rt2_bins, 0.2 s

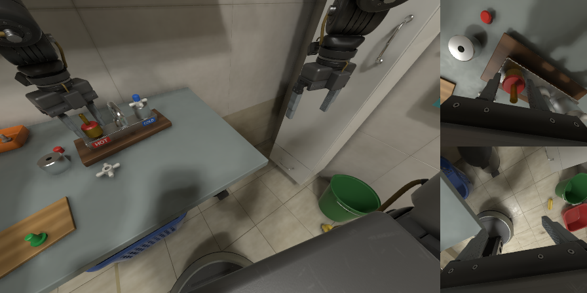R 400 -377 118, 0 0 -100, 0 -100 0, 110. L 569 231 77, 0 0 -100, 72 -70 0, 51. Base. Head -18 45. Camera 128 -25 344, 67 -22 -71, -31 -95 0

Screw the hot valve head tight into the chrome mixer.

0 128 128 128 128 128 128 0 128 128 128 128 128 207 130 128 128 128 128 128
